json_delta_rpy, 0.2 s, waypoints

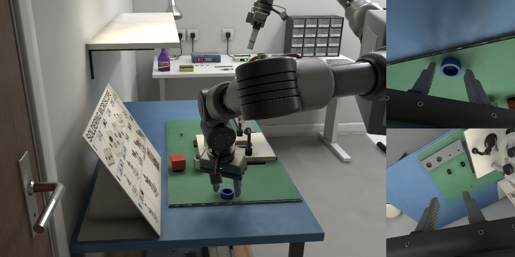R 493 -310 1103, 24 18 -95, -12 98 15, 42. L 467 243 814, -7 -33 -94, 98 -19 0, 51. Camera 304 1162 1360, 25 -89 -37, -96 -27 -1

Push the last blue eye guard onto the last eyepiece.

{"right": {"position": {"x": -0.1, "y": -0.3, "z": 0.0}}, "left": {"position": {"x": -0.3, "y": -2.2, "z": -6.1}, "rotation": {"roll": 0.0, "pitch": -0.1, "yaw": 0.1}}}
